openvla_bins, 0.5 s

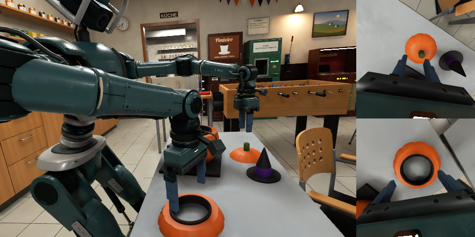R 26 171 469, 6 97 25, -57 24 -78, 110. L 266 35 784, 5 97 24, 17 23 -96, 43. Base. Camera 350, -6 -97 -24

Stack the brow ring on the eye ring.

130 153 129 128 128 128 254 130 132 129 128 127 128 101 128 128 128
